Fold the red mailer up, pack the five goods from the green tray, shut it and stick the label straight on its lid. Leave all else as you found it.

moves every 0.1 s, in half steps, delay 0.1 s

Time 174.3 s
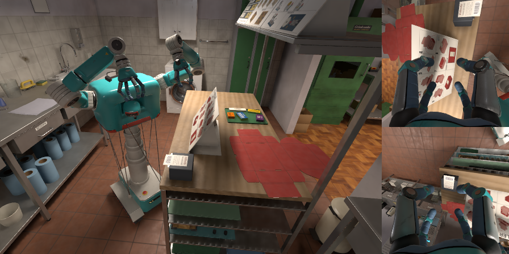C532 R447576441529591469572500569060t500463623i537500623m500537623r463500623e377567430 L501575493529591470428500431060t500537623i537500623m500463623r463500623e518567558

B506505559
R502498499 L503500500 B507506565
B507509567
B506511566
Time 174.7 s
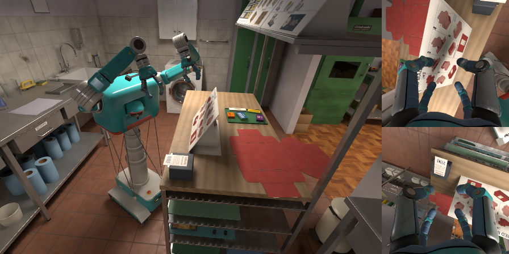C532 R473576452535591477554500584060t500463623i537500623m500537623r463500623e411567424 L514575515536591477446500416060t500537623i537500623m500463623r463500623e514567584

R498498501 B507514565
B507517564
B507520559
B506523552
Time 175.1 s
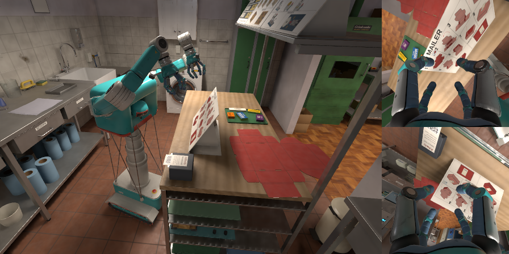C532 R495576467540591485534500594060t500463623i537500623m500537623r463500623e435567425 L520575537540591485466500406060t500537623i537500623m500463623r463500623e507567602

B505526544
B504529536
B502531530
B501533522
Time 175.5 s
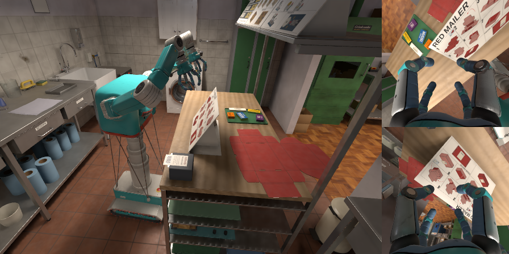C532 R512576484542591494514500599060t500463623i537500623m500537623r463500623e467567432 L523575558542591494486500401060t500537623i537500623m500463623r463500623e495567621

B500535516
B499536507
B498537503
hold
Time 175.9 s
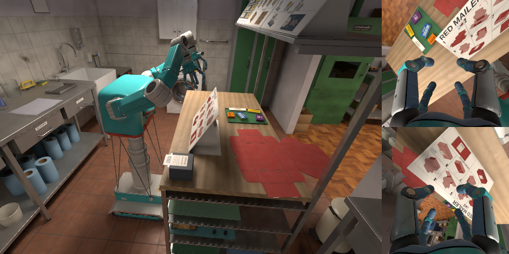C532 R516576488542591495510500599060t500463623i537500623m500537623r463500623e472567434 L524575562542591496490500400060t500537623i537500623m500463623r463500623e492567624

L497496500
hold
hold
hold
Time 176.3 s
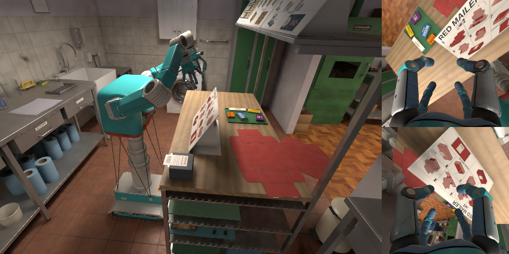C532 R515576487542591495511500599060t500463623i537500623m500537623r463500623e472567434 L523575562542591496490500401060t500537623i537500623m500463623r463500623e492567624

hold
hold
R494496500
hold
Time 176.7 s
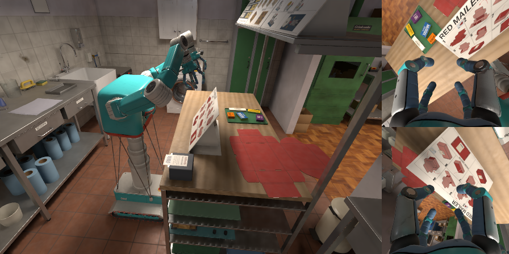C532 R515576488542591496510500600060t500463623i537500623m500537623r463500623e472567435 L523575563542591496491500400060t500537623i537500623m500463623r463500623e491567624

hold
B503500500
B513500500
B521500505
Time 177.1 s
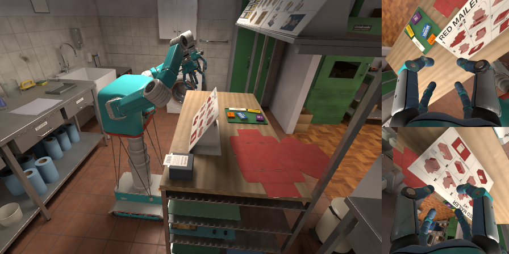C532 R515575487542591495511500599060t500463623i537500623m500537623r463500623e472567434 L524575561542591495489500401060t500537623i537500623m500463623r463500623e493567623

B522500500
B512499488
hold
hold
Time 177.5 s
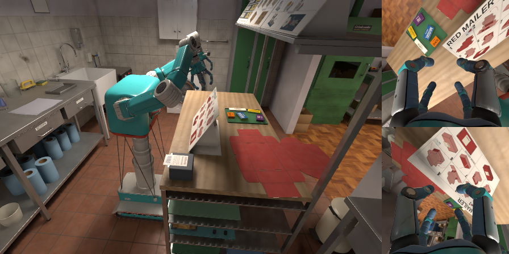C532 R525576487541591496510500599060t500463623i537500623m500537623r463500623e481567434 L532576562541591496490500400060t500537623i537500623m500463623r463500623e500567624

hold
hold
hold
L492494499
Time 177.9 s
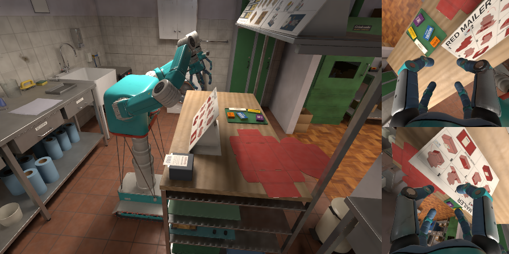C532 R525576487542591496510500600060t500463623i537500623m500537623r463500623e481567434 L532575562542591496490500400060t500537623i537500623m500463623r463500623e500567624

hold
hold
hold
R496502477496494498500t500496500i504500500m500504500r496500500e485498476 L505502485492492509500t500497500i497500500m500503500r503500500e501496492 B500500500
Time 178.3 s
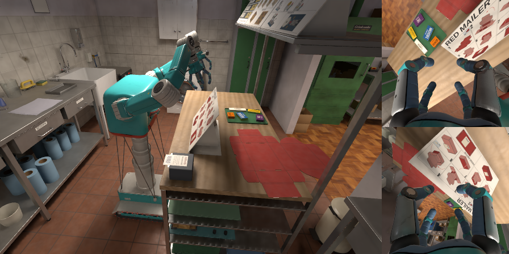C532 R524576487542591496510500600060t500463623i537500623m500537623r463500623e481567434 L531575562542591496490500400060t500537623i537500623m500463623r463500623e500567624

R495506454492486497500t500488500i512500500m500512500r488500500e471496454 L512508471484486522500t500495500i495500500m500505500r505500500e500492482
R499508443492484497500t500480500i520500500m500520500r480500500e463498448 L515510463480484525500e503492479
R500510445490484498500t500479500i522500500m500522500r478500500e463498450 L518510466480482525500t500492498i488500497m500512497r512500497e501492480
R498510449489484496500e459498453 L518510469481482524500t500499500i499500500m500501500r501500500e500492479
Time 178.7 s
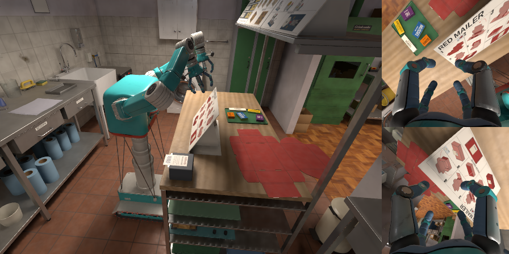C532 R524578478544590495500506600087t500449623i550500624m500550624r450500624e475567426 L534577555528595489502488401052t500532623i533500623m500467623r468500623e500565620

R497508447490484495500e458498454 L517510467481484524500e502496477
R497508444492484497500e455498457 L515510466481484524500e503498479
R498510446490484498500e456500461 L517510467481482524500i502500501e504500480
R498510449490484498500e463508463 L516510470481482524500e507510478
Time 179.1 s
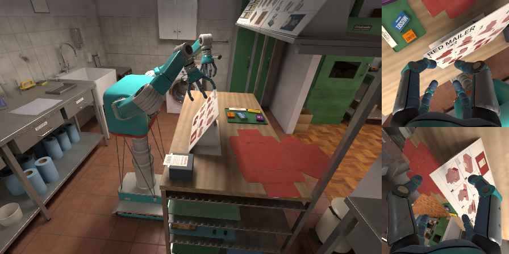C532 R524581466547588494488513598109t500439623i561500623m500561623r439500623e466566416 L538580548511597478518476405050t500532623i531500623m500469623r469500623e501564615

R498508446492484497500 L517512467480482523500e513520478
R498510446490484495500 L518512466481484524500e513524475
R498508446490486495500 L517512467480484525500e513522475
R497508447490486498500 L515512468480482525500
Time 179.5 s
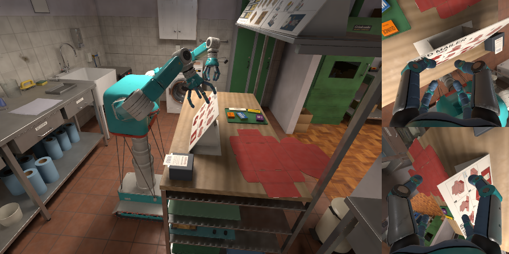C532 R524583454550586493476521595109t500439623i562500623m500562623r438500623e457569408 L542583540497593465536468412050t500532623i532500623m500468623r468500623e503567609

R497508447490484498500 L516512470481482524500
R498510446490484495500 L517512467481484524500
R498510446490484495500 L515514466481484524500
R498508446490484498500 L515512468481482524500
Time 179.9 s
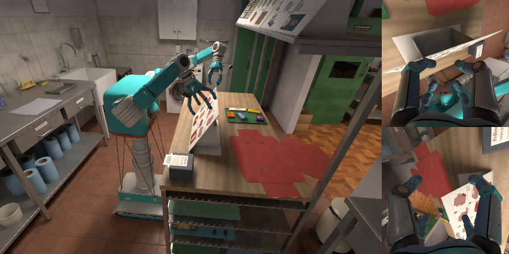C532 R523586442553585493466528590110t500439623i562500623m500562623r438500623e450573402 L545587533485585450554465423050t500532623i532500623m500468623r468500623e505572604

R498508446490484498500 L515512468481482524500
R498510446490484495500 L517514467481482524500
R498510446490486495500 L515514466480484523500
R497510447490486498500 L509520461483486520500
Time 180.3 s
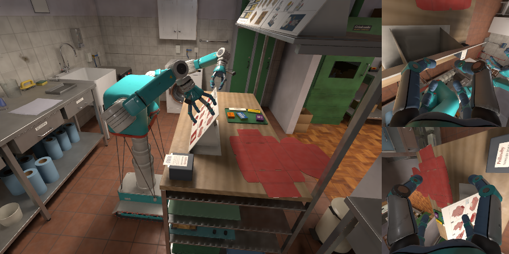C532 R524589430556583494456536582110t500439623i562500623m500562623r438500623e441576397 L549590525477574436570467437050t500532623i532500623m500468623r468500623e508578599

R498508452490486498500 L504524459486488517500
R498504470495490497500 L501516473492492509500
R498498489 L498504491
R497496500500500500500
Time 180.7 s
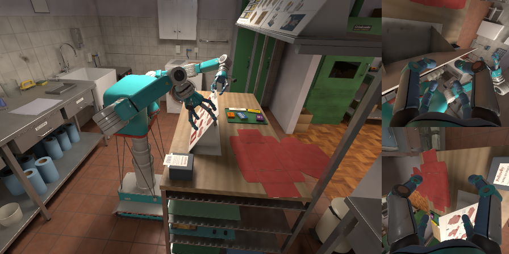C532 R523591421557582495449541576110t500439623i562500623m500562623r438500623e435578395 L550594518475566429578470445050t500532623i532500623m500468623r468500623e509584597

L498496501
hold
hold
hold
R497494503 L497496500
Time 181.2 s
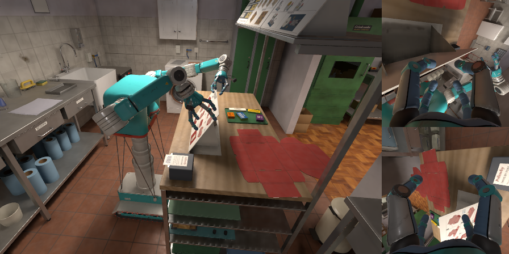C532 R523591421557582494450540576110t500439623i562500623m500562623r438500623e435578395 L550594518475566429578470445050t500532623i532500623m500468623r468500623e509584597

R497494503
L497496500
L497496500
hold
hold
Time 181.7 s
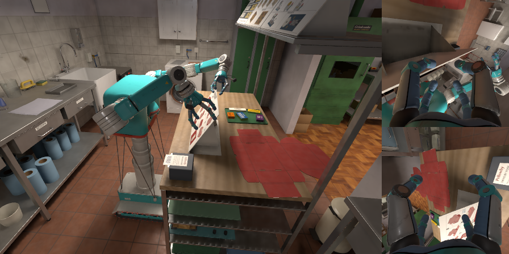C532 R523590421557582494450540576110t500439623i562500623m500562623r438500623e435578395 L550594518475566429578470445050t500532623i532500623m500468623r468500623e509584597

L489520475
L482542452
L481544450
L483534459
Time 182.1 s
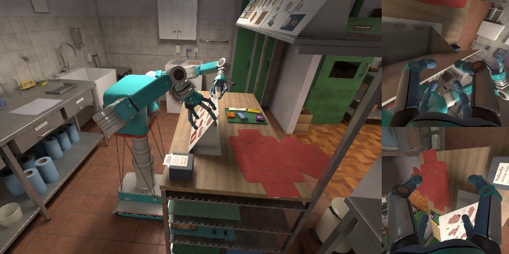C532 R523590421557582494450540576110t500439623i562500623m500562623r438500623e435578395 L548600511475566429578470445050t500532623i532500623m500468623r468500623e510587595

L488524471
L493514482
L495506491
hold
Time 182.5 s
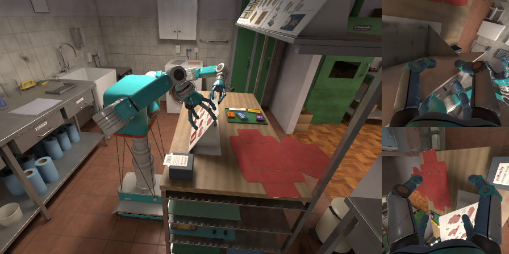C532 R523590421557582494450540576110t500439623i562500623m500562623r438500623e435578395 L545605505475566429578470445050t500532623i532500623m500468623r468500623e510590593

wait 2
Lt500495500i495500500m500504500r504500500
hold
Li494500500m500505500r505500500
Lt500495500i494500500m500505500r505500500
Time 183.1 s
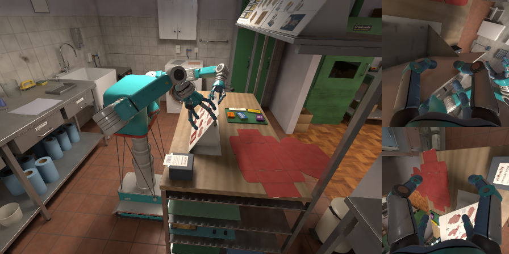C532 R523590421557582494450540576110t500439623i562500623m500562623r438500623e435578395 L545605505475566429578470445045t500528623i529500623m500470623r470500623e510590593

Li494500500m500504500r504500500
Lt500495500i494500500m500505500r505500500
Lt500495500i494500500m500505500r505500500
Lt500495500i494500500
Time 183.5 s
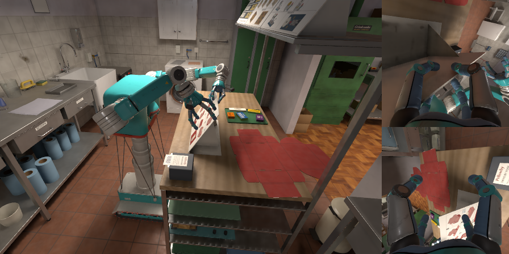C532 R523590421557582494450540576110t500439623i562500623m500562623r438500623e435578395 L545605505475566429578470445033t500523623i522500623m500476623r476500623e510590593

Lt500495500i494500500m500505500r505500500
Lt500495500i494500499m500505500r505500500
Lt500495500i494500499m500505500r505500500
Lt500495500i494500500m500505500r505500500
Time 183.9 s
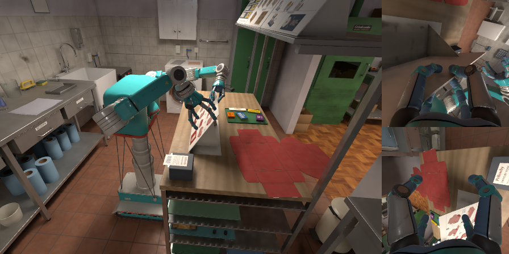C532 R523590421557582494450540576110t500439623i562500623m500562623r438500623e435578395 L545605505475566429578470445023t500517623i516500623m500481623r481500623e510590593

Lt500495500i495500500m500505500r505500500
Lt500495500i495500500m500505500r505500500
Lt500497500i494500500m500505500r505500500
Lt500501500i495500500m500505500r505500500
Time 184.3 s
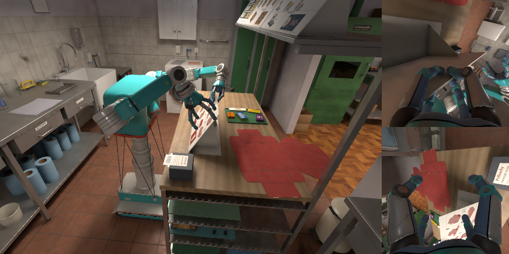C532 R523590421557582494450540576110t500439623i562500623m500562623r438500623e435578395 L545605505475566429578470445013t500512623i510500623m500486623r486500623e510590593

Li494500500m500500499r505500500
Li499500499m500500499r506500500
Lr506500500
Lt500494497i490500494m500509496r508500495
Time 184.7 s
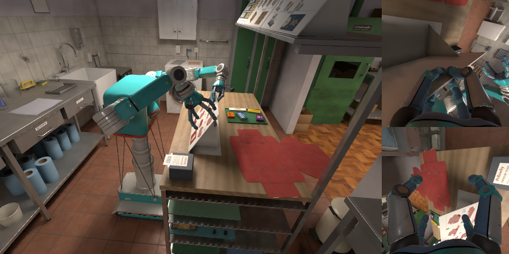C532 R523590421557582494450540576110t500439623i562500623m500562623r438500623e435578395 L545605505475566429578470445013t500513624i508500625m500486624r491500624e510590593

Lt500485491i476500484m500522487r520500485
Lt500480488i469500478m500527482r526500479
Lt500481488i469500476m500527481r526500479
Lt500480486i467500472m500530478r528500476
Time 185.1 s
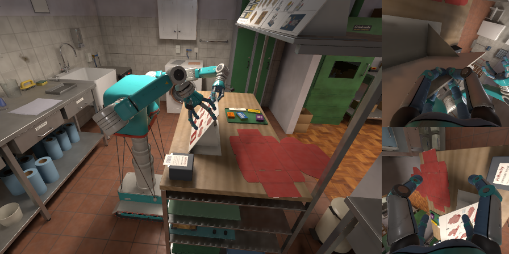C532 R523590421557582494450540576110t500439623i562500623m500562623r438500623e435578395 L545605505475566429578470445008t500510622i507500623m500489622r493500623e510590593

Lt500478484i465500468m500532474r531500472
Lt500477483i464500466m500533472r532500470
hold
Li464500467r532500471
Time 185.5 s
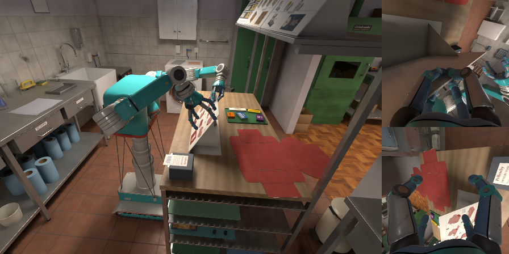C532 R523590421557582494450540576110t500439623i562500623m500562623r438500623e435578395 L545605505474566429578471445007t500510622i506500624m500489622r493500623e510590592

hold
L500498500
hold
hold
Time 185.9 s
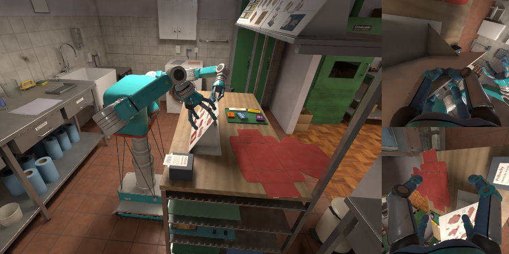C532 R523590421557582494450540576110t500439623i562500623m500562623r438500623e435578395 L545605505474566429578471444007t500509622i506500624m500489622r493500623e510590592

L480486501
L459476504
R496496501 L447474503
L446476505t500481486i466500470m500529476r529500475
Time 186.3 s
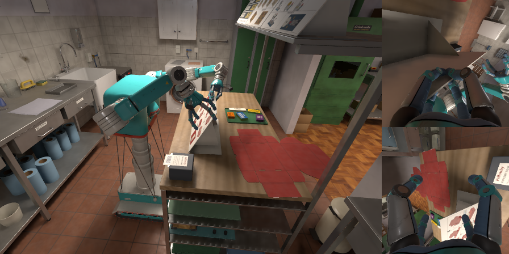C532 R523590421557582494450540576110t500439623i562500623m500562623r438500623e435578395 L541603506474566429578470444005t500509622i506500624m500490622r493500623e510589596

L446478505t500486491i471500478m500523484r523500483
L449476505t500484489i468500474m500526480r526500479
L459466504t500482488i466500470m500528478r530500475
L470454502t500480486i464500466m500531474r532500471
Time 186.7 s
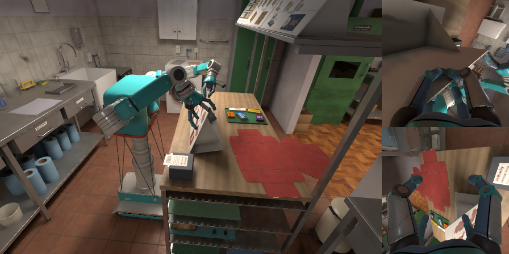C532 R523590421557582494450540576110t500439623i562500623m500562623r438500623e435578395 L530599507475566429578470445003t500508621i506500624m500491622r493500622e510587604

L483446502498500501500
L493446501r531500473
L498464501t500481486i463500465r531500472
L497486500
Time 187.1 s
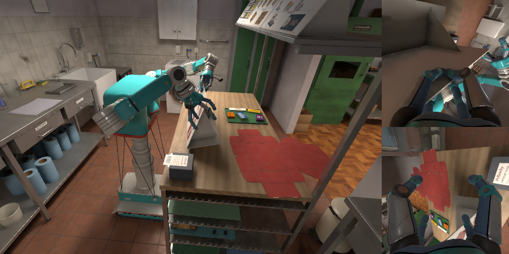C532 R523590421557582494450540576110t500439623i562500623m500562623r438500623e435578395 L526589507475566429578470445003t500508621i506500623m500491622r493500622e509582604

hold
hold
L500496521500498500500
L502494546500494500500
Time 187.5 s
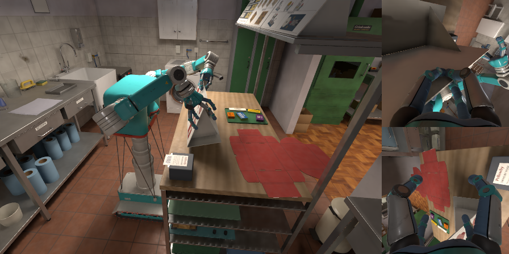C532 R523590421557582494450540576110t500439623i562500623m500562623r438500623e435578395 L526587507475566429578470445003t500508621i506500624m500491622r493500622e509581604

L505492570500490500500
L505490585500486500500
L503490592500486500500
L503490592500486500500
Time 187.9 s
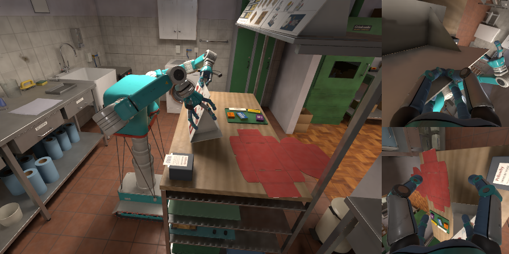C532 R523590421557582494450540576110t500439623i562500623m500562623r438500623e435578395 L528587521481566427582470451003t500508621i506500624m500491622r493500622e508582618

L505492591501486502500
L505492591501488502500
L505492591500488500500t500482487i463500464m500531473r531499473
L507494591500486500500
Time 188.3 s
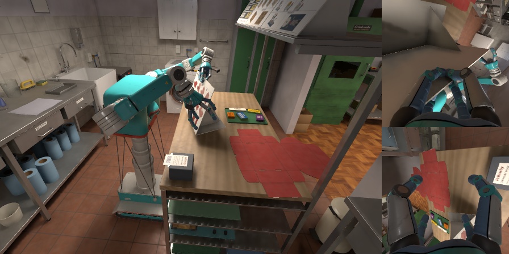C532 R523590421557582494450540576110t500439623i562500623m500562623r438500623e435578395 L529586541488566426587470460003t500508621i506500623m500491622r493500622e502583636

L507494591500482500500
L506494590500478500500
L506494590500474500500
L507494591500472500500
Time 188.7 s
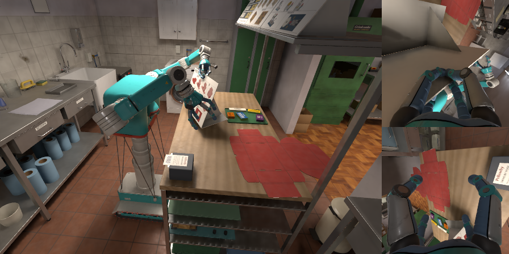C532 R523590421557582494450540576110t500439623i562500623m500562623r438500623e435578395 L532585561499566425591470473003t500508621i506500623m500491622r493500622e493584652

L507494591500472500500
L507496591500472500500i463499463r531499473e435490551
L509496590500472500500
L509494590498472501500
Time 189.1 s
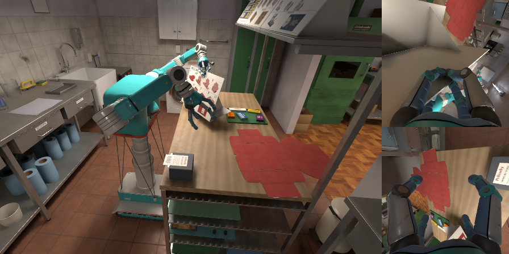C532 R523590422557582494450540576110t500439623i562500623m500562623r438500623e435578395 L535585581516566426595469493003t500508621i506500623m500491622r493500622e479583665

L509496590501472502500
L509498590501472502500
L508496588500472500500
L508496588500472500500
